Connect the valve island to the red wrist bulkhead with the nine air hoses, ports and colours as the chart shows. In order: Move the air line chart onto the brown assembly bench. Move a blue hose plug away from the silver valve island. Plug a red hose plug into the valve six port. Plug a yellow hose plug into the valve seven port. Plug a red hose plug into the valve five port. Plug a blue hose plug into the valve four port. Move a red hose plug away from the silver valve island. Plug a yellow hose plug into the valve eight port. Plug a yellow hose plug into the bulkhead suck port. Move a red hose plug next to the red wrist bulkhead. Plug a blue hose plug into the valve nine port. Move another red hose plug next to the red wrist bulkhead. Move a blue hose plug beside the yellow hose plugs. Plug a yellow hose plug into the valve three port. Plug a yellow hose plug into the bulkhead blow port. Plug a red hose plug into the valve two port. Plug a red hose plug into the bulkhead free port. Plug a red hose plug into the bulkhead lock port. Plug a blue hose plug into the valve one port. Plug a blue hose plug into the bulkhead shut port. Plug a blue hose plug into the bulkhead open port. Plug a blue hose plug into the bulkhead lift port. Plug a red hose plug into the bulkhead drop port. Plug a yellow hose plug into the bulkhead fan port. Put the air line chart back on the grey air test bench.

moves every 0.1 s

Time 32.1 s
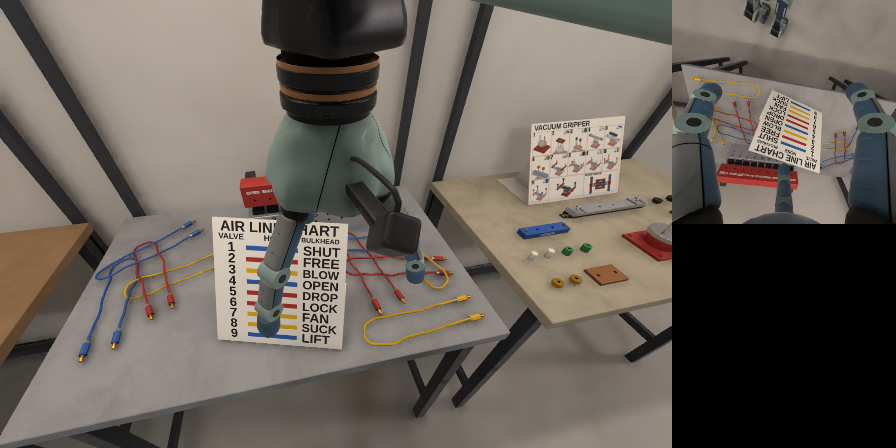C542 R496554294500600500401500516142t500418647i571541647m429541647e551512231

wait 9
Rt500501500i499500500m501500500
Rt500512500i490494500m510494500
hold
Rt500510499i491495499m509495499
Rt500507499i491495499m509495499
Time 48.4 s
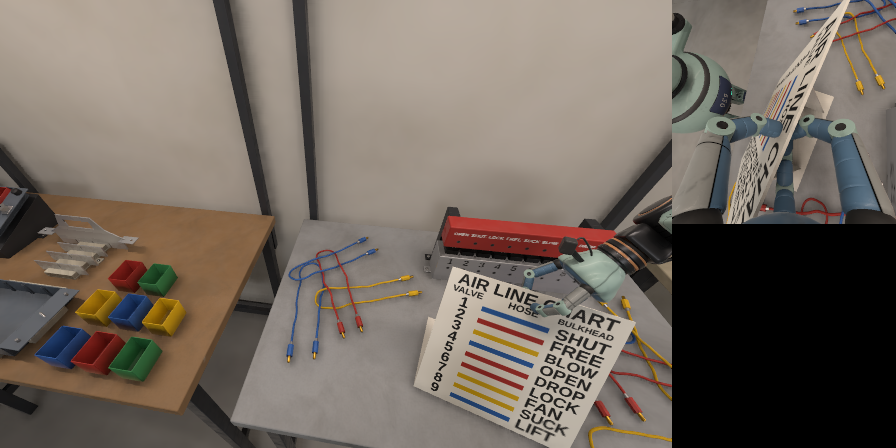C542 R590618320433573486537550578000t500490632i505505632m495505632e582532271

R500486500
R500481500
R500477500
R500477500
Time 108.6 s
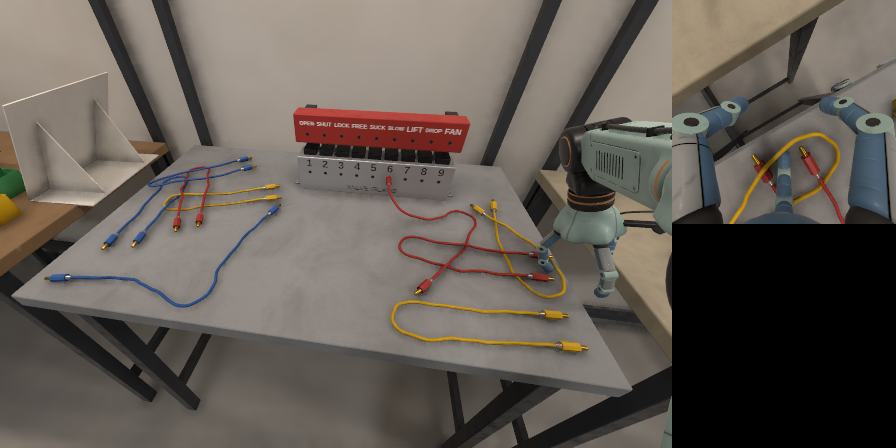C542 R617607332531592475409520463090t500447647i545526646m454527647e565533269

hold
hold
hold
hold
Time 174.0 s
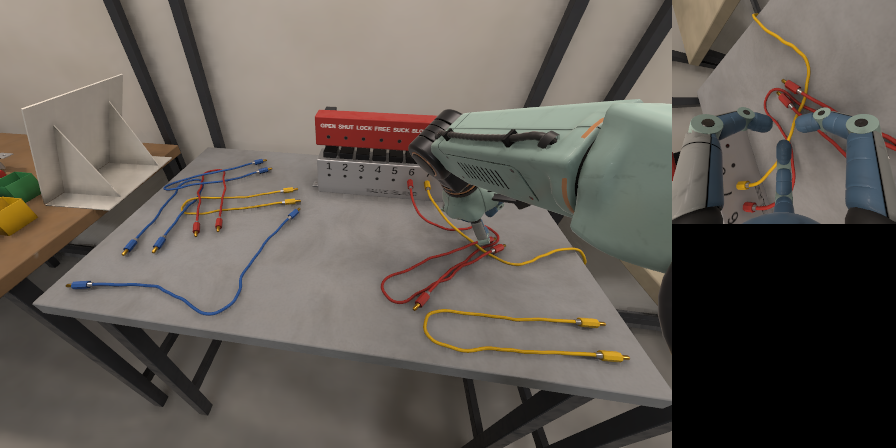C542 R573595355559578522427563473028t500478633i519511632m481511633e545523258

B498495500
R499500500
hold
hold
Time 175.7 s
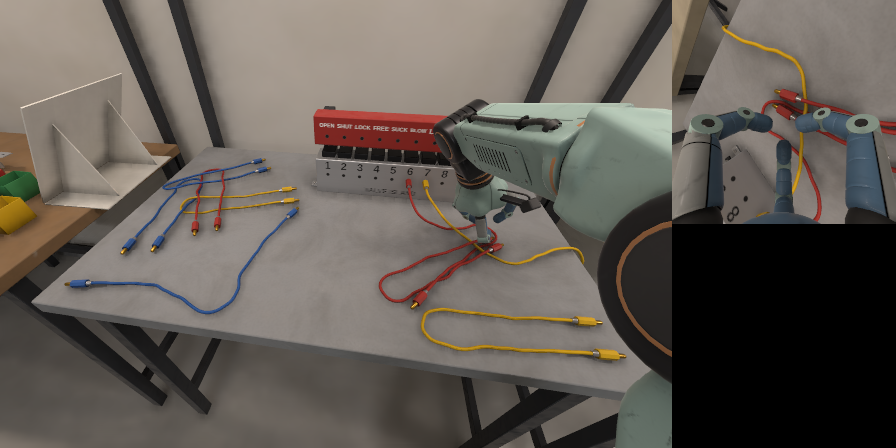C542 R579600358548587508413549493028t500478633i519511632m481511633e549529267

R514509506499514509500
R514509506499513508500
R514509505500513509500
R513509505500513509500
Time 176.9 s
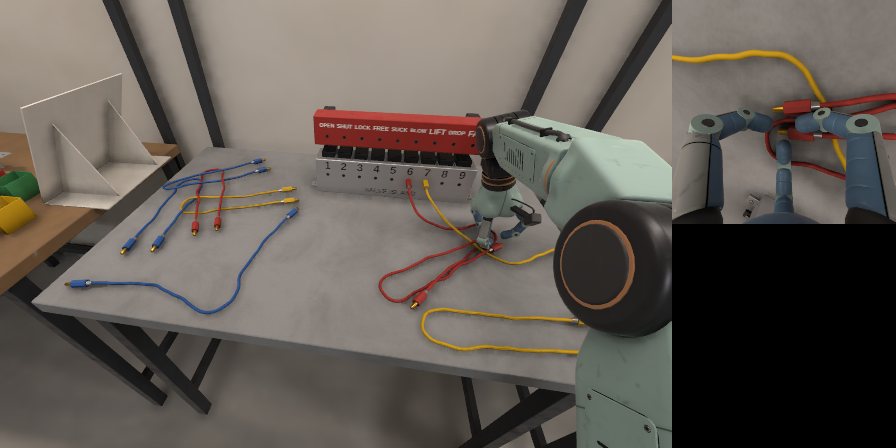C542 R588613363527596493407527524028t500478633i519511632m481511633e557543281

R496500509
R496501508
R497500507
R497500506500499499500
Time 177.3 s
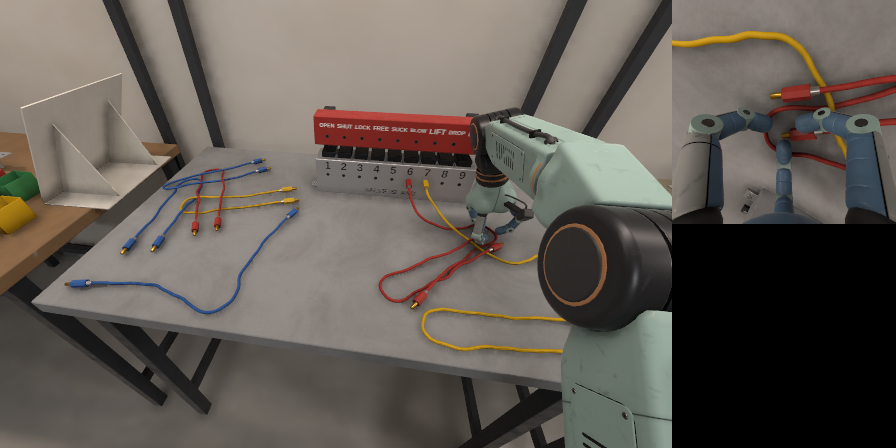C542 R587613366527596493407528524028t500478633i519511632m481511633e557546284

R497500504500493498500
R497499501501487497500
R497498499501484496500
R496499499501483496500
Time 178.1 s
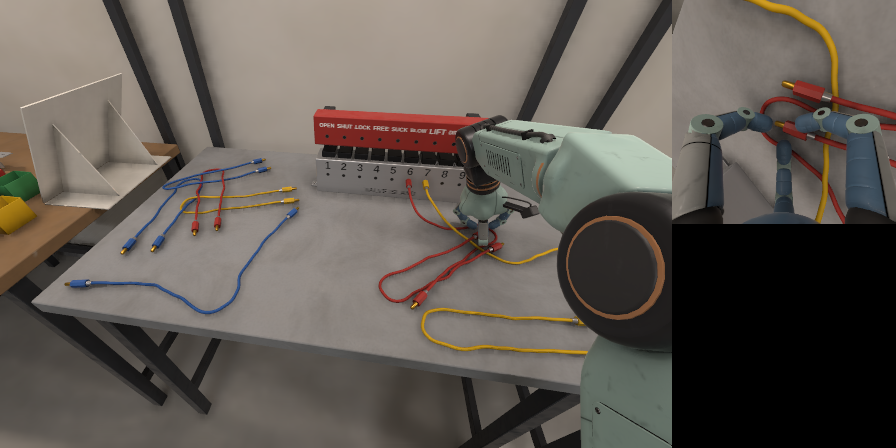C542 R585612367536593508408537485028t500478633i519511632m481511633e553538277

R496499500501483496500
R496499500501483496500
R497499499501483496500
R497499499500485497500
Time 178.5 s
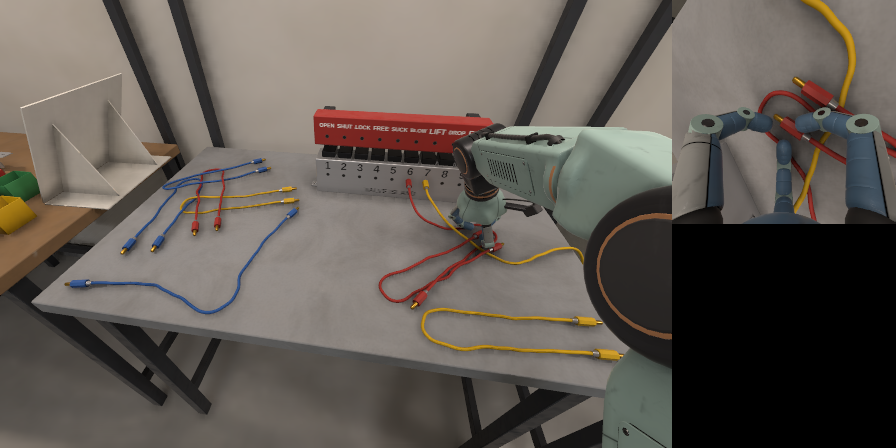C542 R583612367538590519418543462028t500478633i519511632m481511633e552533272

R498499500500491498500
hold
hold
R500500500500500500500
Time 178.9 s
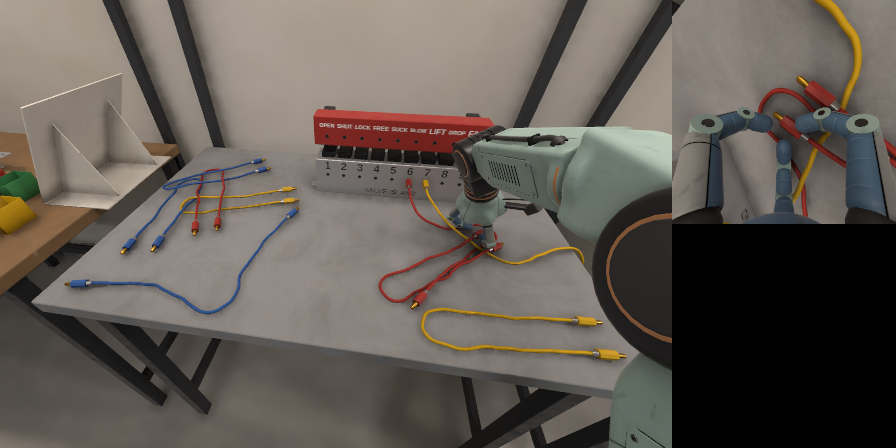C542 R583612367538590522422544456028t500478633i519511632m481511633e552532270

R500500499500499499500
R499502498502495497500
R498503496504491494500
R498505497503493495500
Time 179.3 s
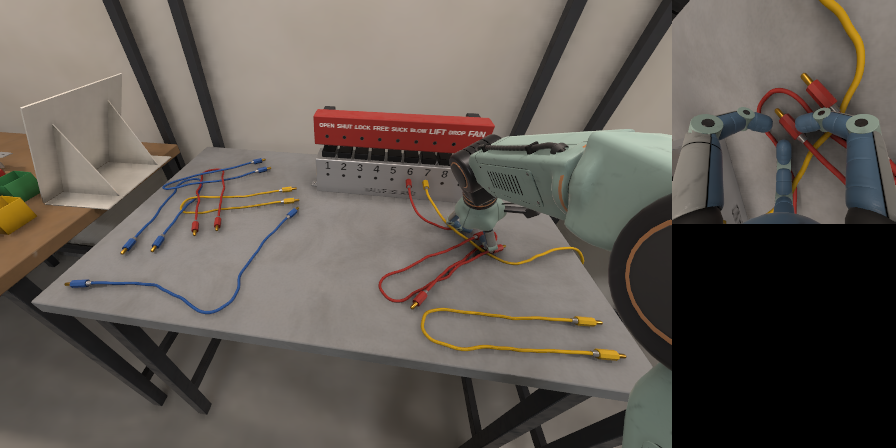C542 R582612366541587528429550451028t500478633i519511632m481511633e551530268

R499506499
hold
Ri500500501
Rm500501500
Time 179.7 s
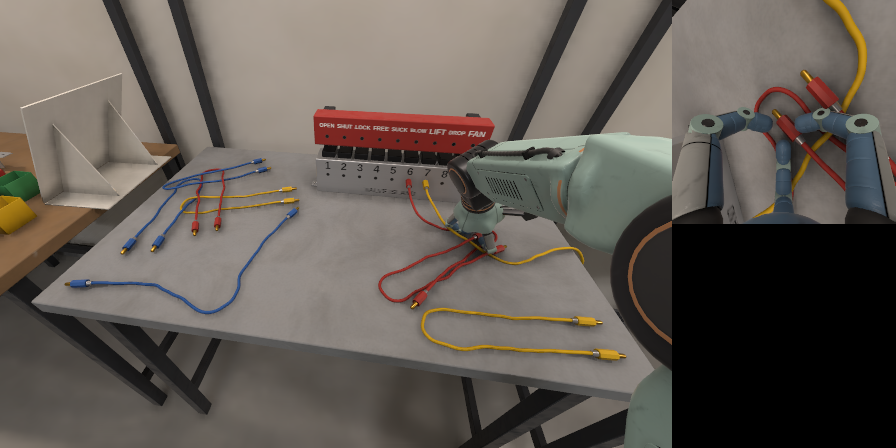C542 R582614366542586529430551450028t500478633i519511632m481510633e551529267

hold
hold
hold
R499501499t500505500i496498500m505498500
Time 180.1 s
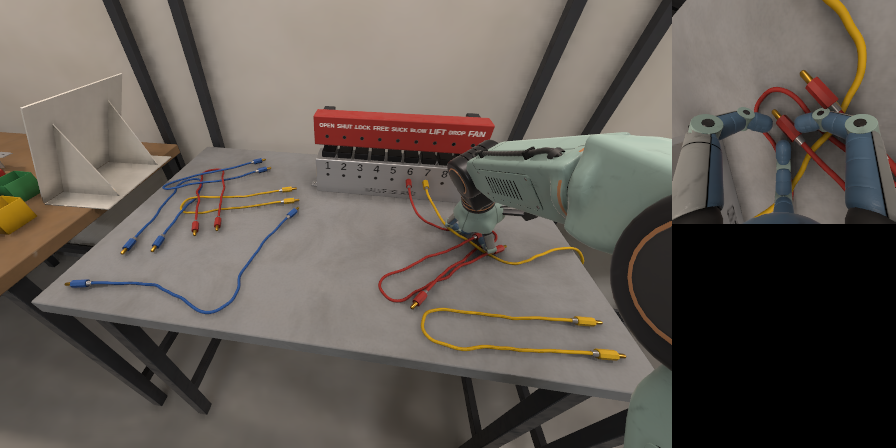C542 R582614366542586529429551450028t500478632i519511633m480510633e551529267

hold
R499502499t500505500i495498500m505498500
R499503500t500504500m504498500
Rt500503498i494498497m506497496
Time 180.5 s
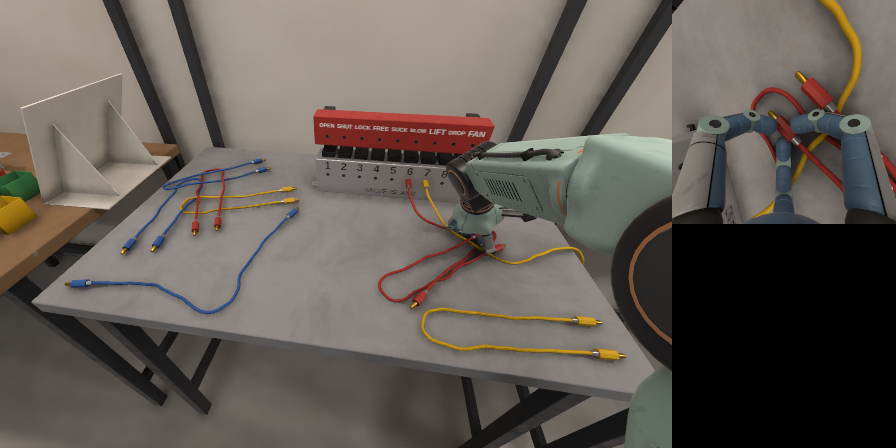C542 R582614366542586529430551450018t500483633i515508633m485508633e551529267

Rt500503498i494498496m506497496
R500499500i494498497
R500495500
R500490500
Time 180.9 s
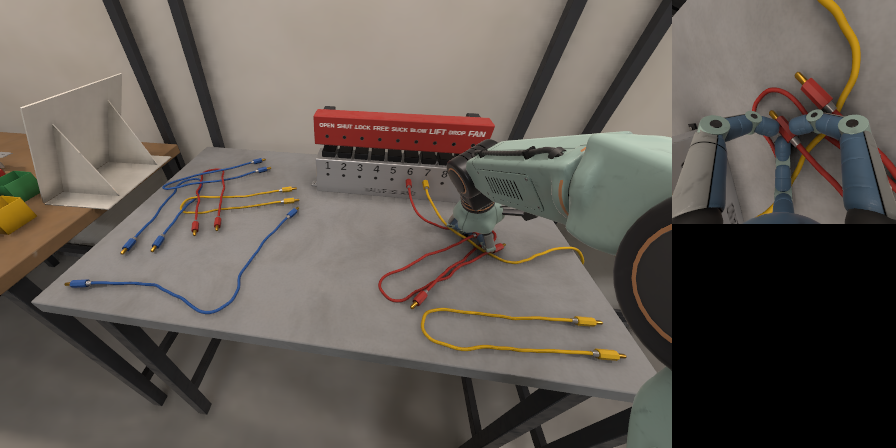C542 R582613366542586529430551450014t500485631i514507632m486506632e551529267

R501487500t500502499i494498497m506498497
R501484500i493497496m507498496
R500484501t500503499m508497496
R500490500i492497495
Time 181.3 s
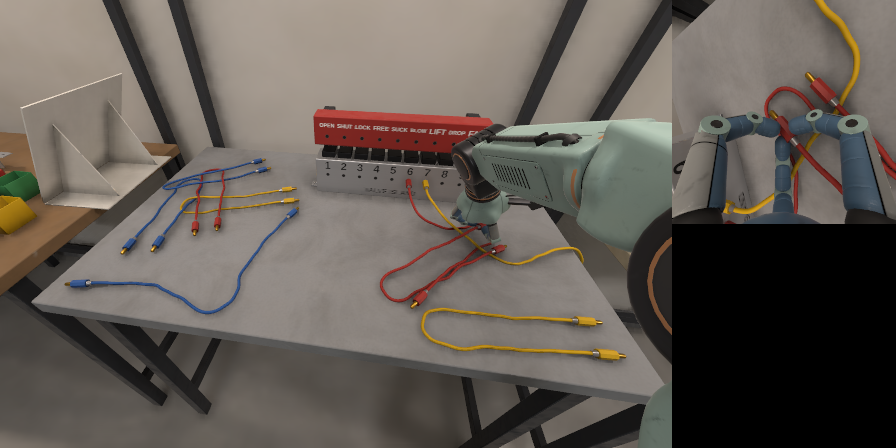C542 R582606366542586529430551450013t500487630i514507632m487506632e551528265

Rt500503499i491496495m509497495
Rt500502499i492497495m508497495
Rt500501500i493497496m507498496
Rt500499501i494498497m506499497
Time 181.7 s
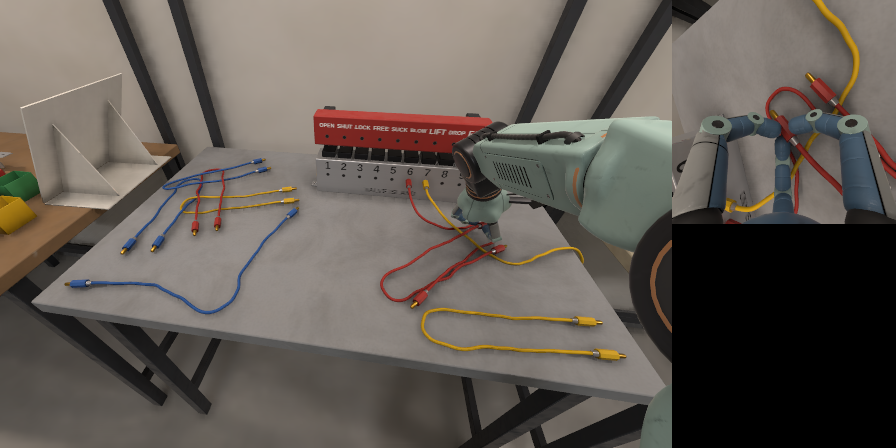C542 R582606366542586529430551450012t500488630i514506632m487506632e551527265

Ri495499497m505499497
Rt500498502m504500498
Ri496500498
hold
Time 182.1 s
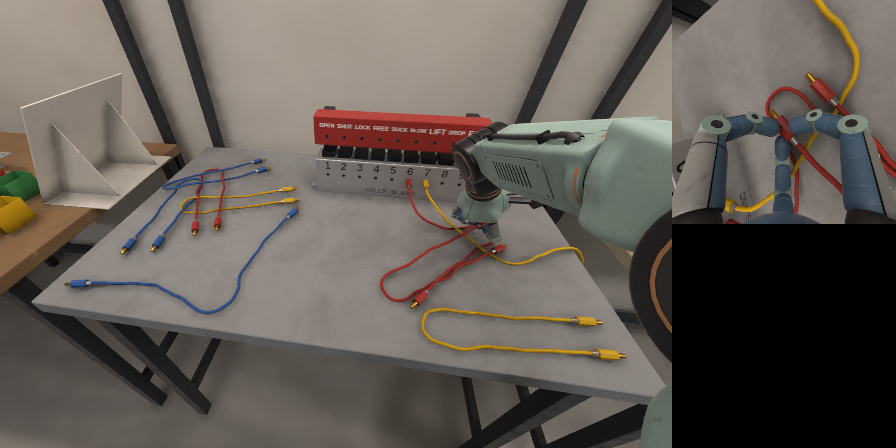C542 R582606366542586529430551450013t500486631i514506632m486506632e551527265

Rt500499500m504500498
Ri497500499m503500499
hold
Rt500501500i496499498m504500498
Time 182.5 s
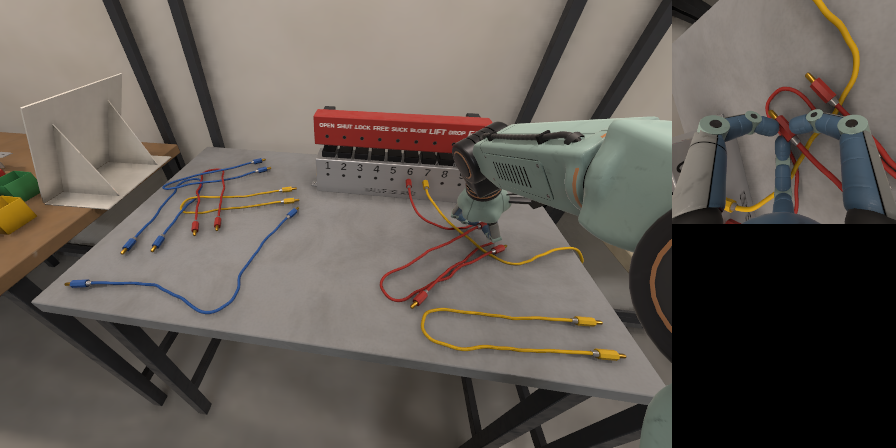C542 R582606366542586529430551450014t500485631i514507633m486506633e551527265

Rm504499497
R499499501t500501499i495498497m505499497
R495492504500497500500t500504498i492496495m508497495
R488484509500493499500t500506496i488494491m512495492
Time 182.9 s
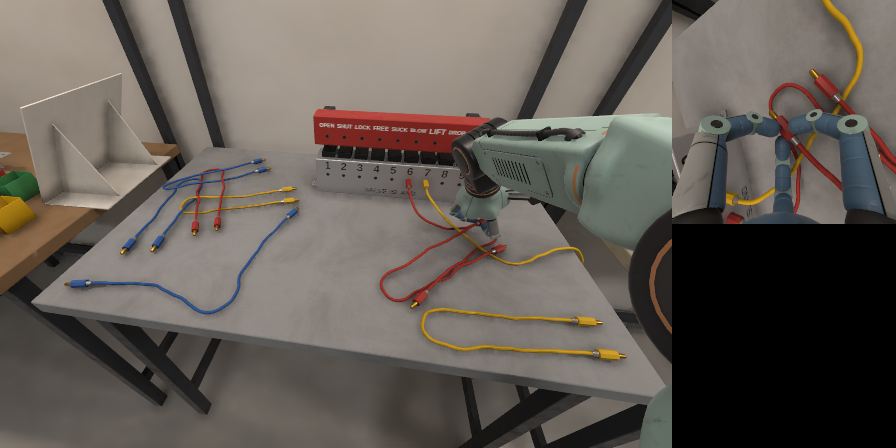C542 R581605367541586530431551449013t500486630i514506632m487506632e551527264

R478475515498489495500
R468470521497485492500t500504498m512495492
R459474523497484489500
R454481523497484487500t500502500
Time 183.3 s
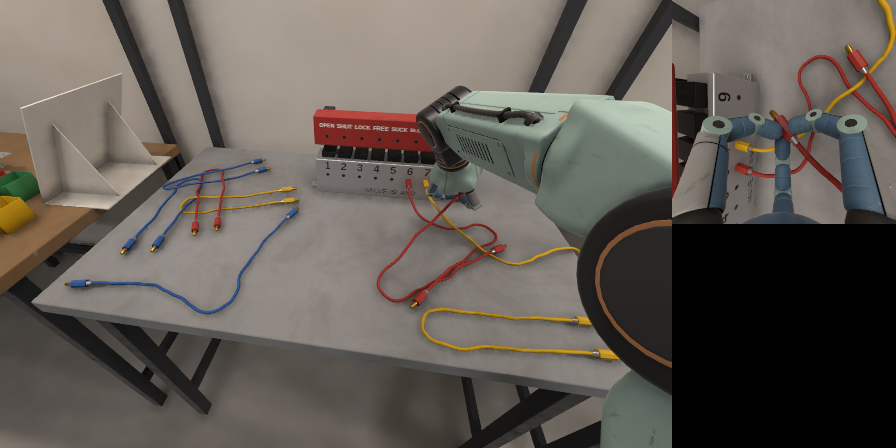C542 R565592376545582536452556432011t500489628i514506632m487506632e546529268

R453489521498482486500
R456495517499480486500t500501500i488496492m511496492
R459500513500479486500
R462506511501479486500
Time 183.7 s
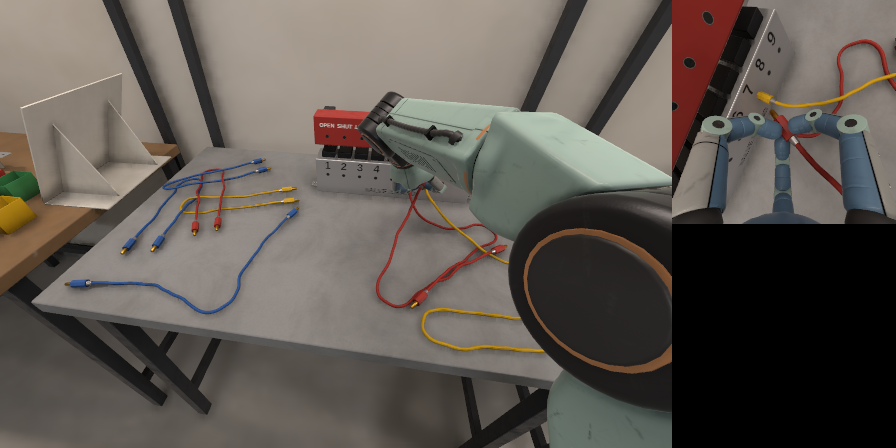C542 R547590384549572548487561422011t500489629i514506632m487505632e539532271

R464511511502479486500t500501501
R467515510503480486500
R474520515504483486500
R484523522505488487500m511497493
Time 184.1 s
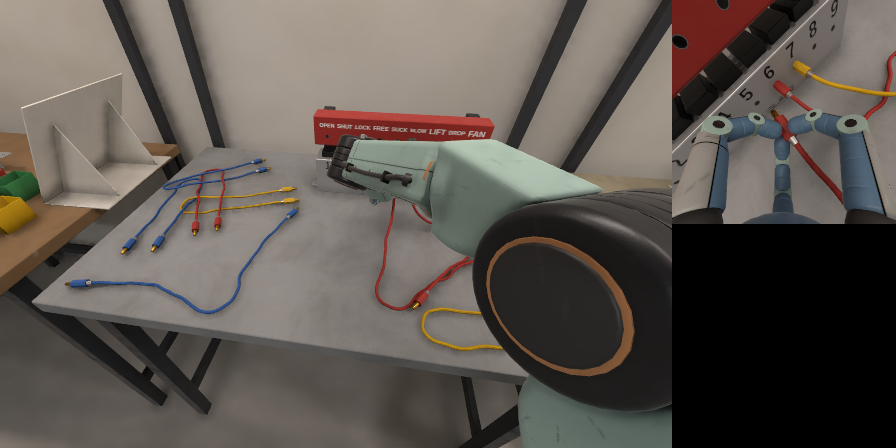C542 R535596390548561563518563425011t500489629i514506632m487505632e534534272

R495521522504492491500
R503514518t500500501i489497493
R505506510
Rm510498493
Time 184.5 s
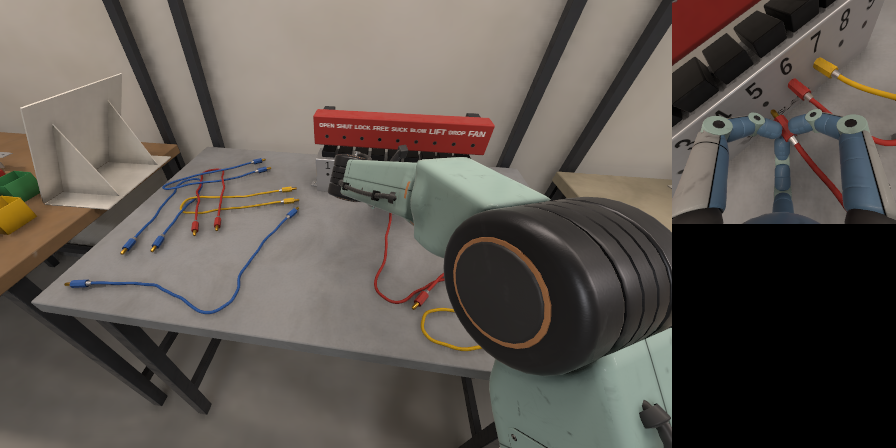C542 R534602398548555568529564428011t500489629i514506632m487505632e532540278

hold
hold
R501495503t500499502i489498493m511498493
R501492506
R501496507
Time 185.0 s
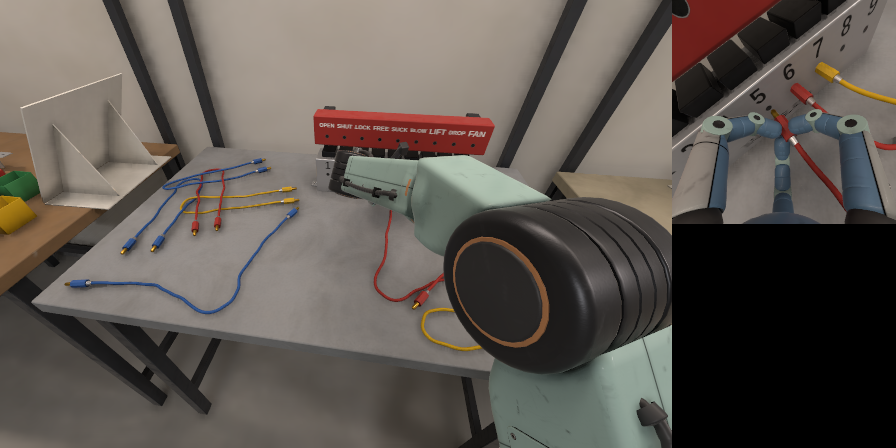C542 R535601399548555568529564429012t500488630i514506632m487505632e532540278

R500502505t500500501
R500504504i490498493m510499493
R500503503
R500503502i490498494m510499494
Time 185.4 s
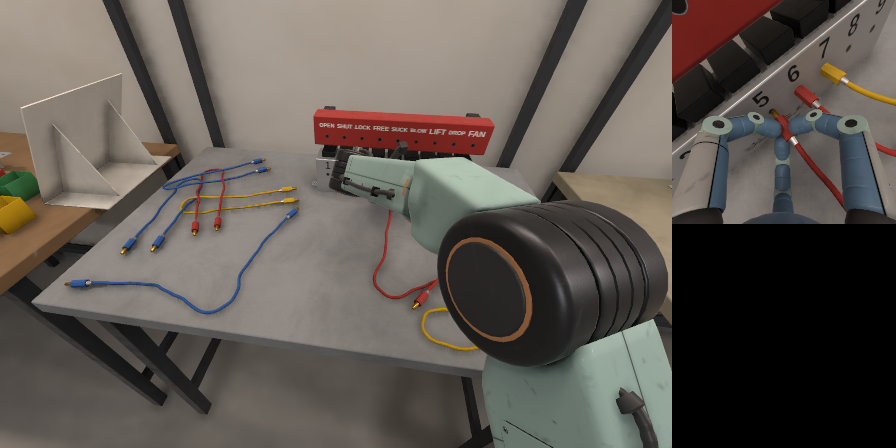C542 R535601401548555568529564428012t500488630i514507632m487505632e532542280

R500502502
R501501502
R501500503
hold
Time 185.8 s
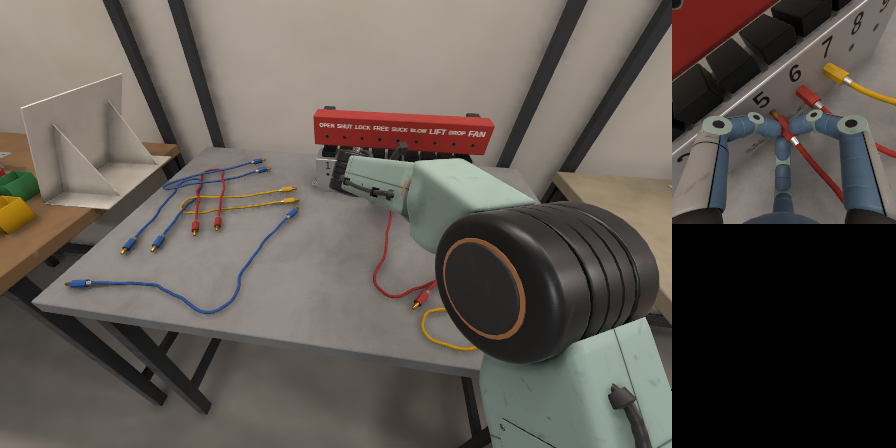C542 R535602402548555568529564429012t500488630i514507633m487506632e532543281

hold
Ri490497493
Rm511498493
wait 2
R501500501t500503498i485494489m515496489
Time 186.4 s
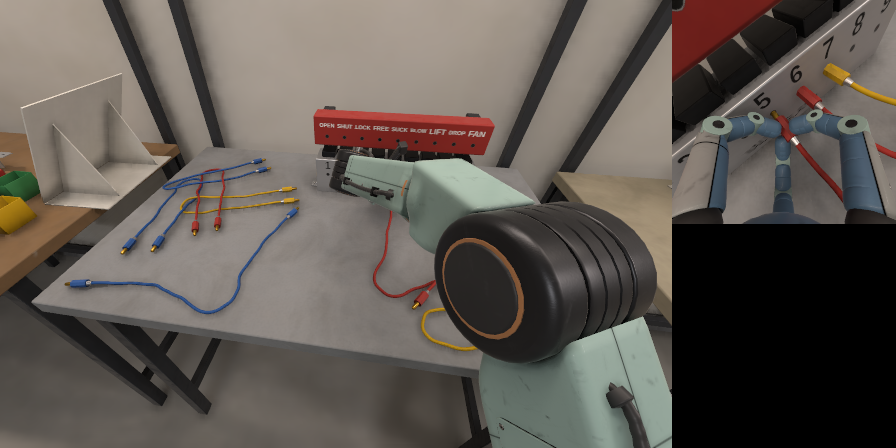C542 R535602402548555568529564429012t500488630i514507632m487506632e532543281

R501500502501499500500t500506497i482492486m518494486
R501499502505496499500t500507496i481492485
R501498501510494498500t500506497m519493485
R501498500512493498500
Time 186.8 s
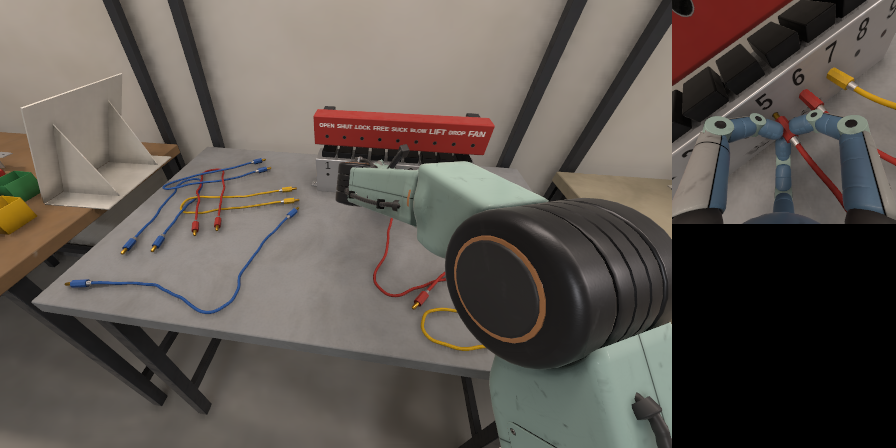C542 R535601402545547576534570437011t500490629i514507632m487507632e533540279

R501498500511492498500t500503499i482492486m518493486
R500498501507495499500i482493486m518494486
R500499504t500502499i482494486m517494487
R500500506i482495487m517494488
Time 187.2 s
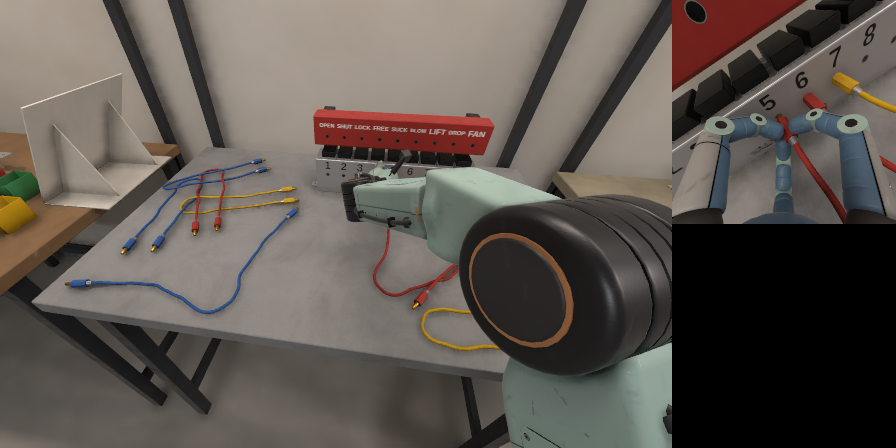C542 R535601403541539583539574445011t500490629i514506632m487507632e534538277

R501500506t500501500
R501500504
Rm516495488
Ri482496487
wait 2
Ri490498494m509497494
R501499502t500499500i499500500m501500500
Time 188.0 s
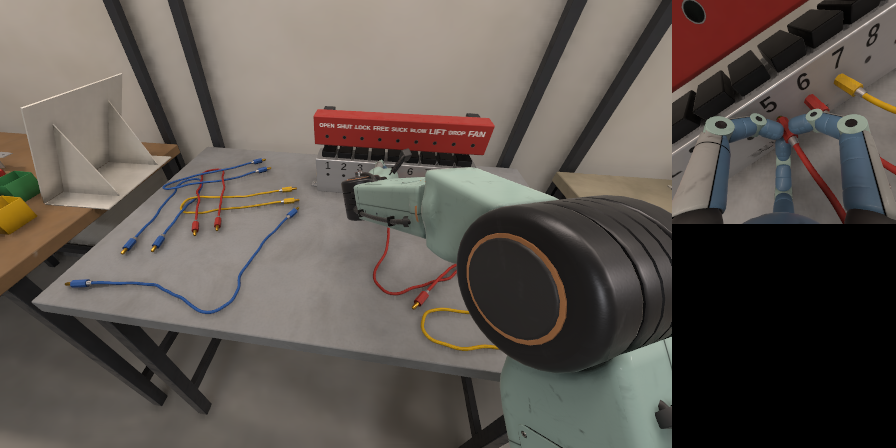C542 R535601404541539583539574445011t500490629i514506632m487507632e534539278

Rt500498500i502501500m498501500
Rt500495500i504502500m497502500
Rt500491501i507504500m494504500
R500500501t500490502i505504500m493505500
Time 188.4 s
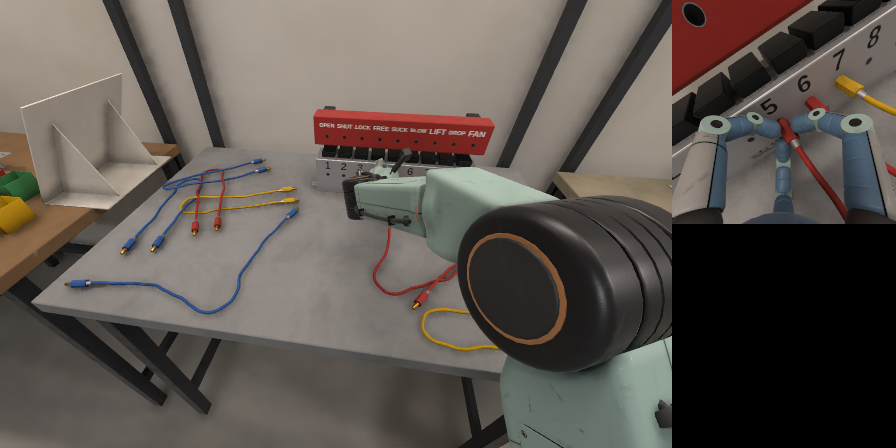C542 R536600404541539583539574446019t500485629i518508632m483509632e534539278

Rt500492503m496503501
Ri500502500
Rm501500500
Rt500498501m501500500
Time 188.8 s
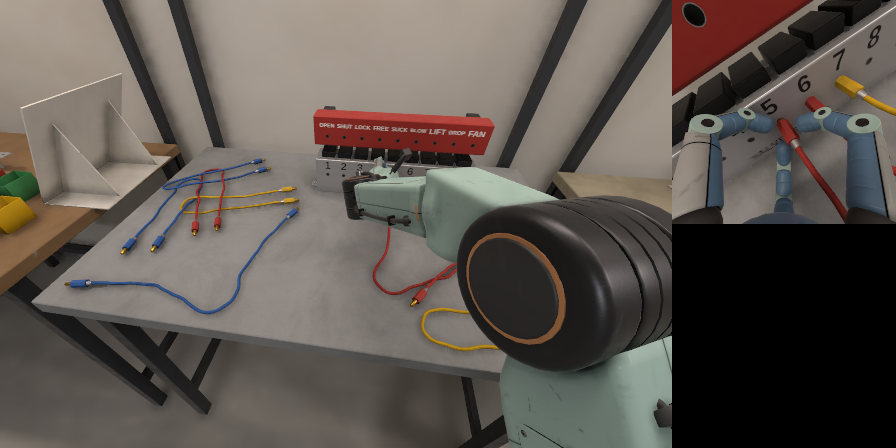C542 R536600404540539583539574446030t500478632i520511632m479512633e534539278

hold
Rt500498501
R500501499t500504501i496498500m504497500
R501505491
R501509484i496498500m504497500
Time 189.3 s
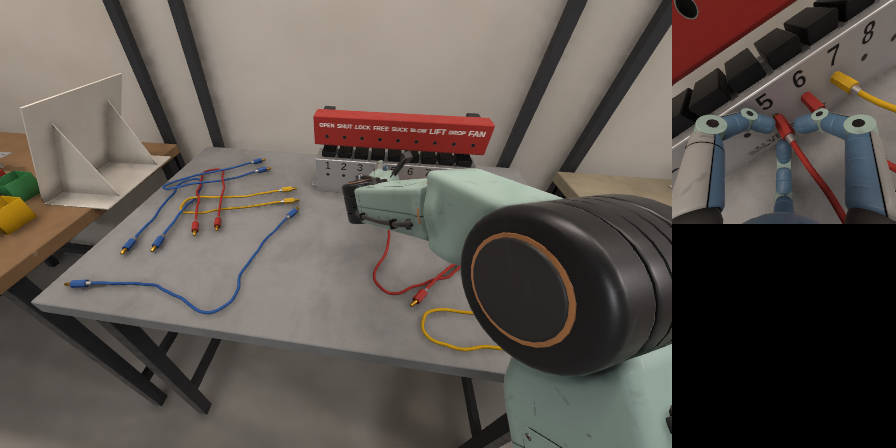C542 R536602401540539583539574446023t500481633i517510632m483509633e535538277

R501506487t500504500i496498500m505498500
Rt500504500i496498500m505498500
Rt500499499i496498500m505498500
R501501501i496498500m504497500
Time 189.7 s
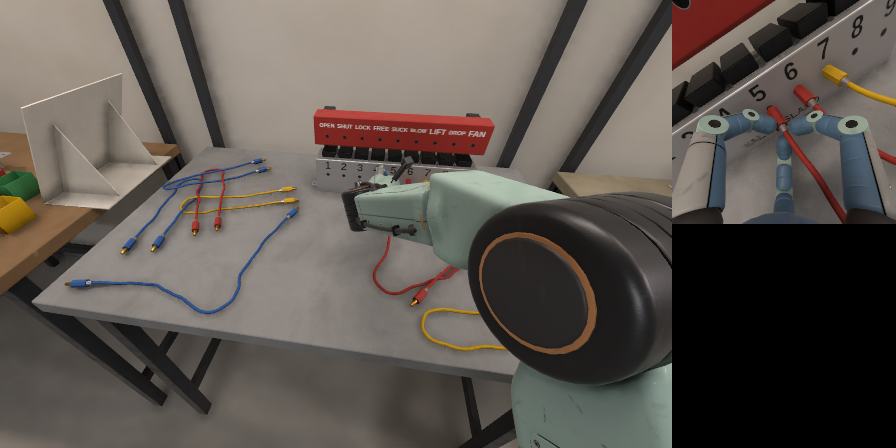C542 R536603399540539583539574446016t500482634i513508632m488507633e535537275

R500499503i496498500m504497500
R499496504i496498500m504497500
R499497507i496497500m505497500
R501500509t500503499i498498498m503498497
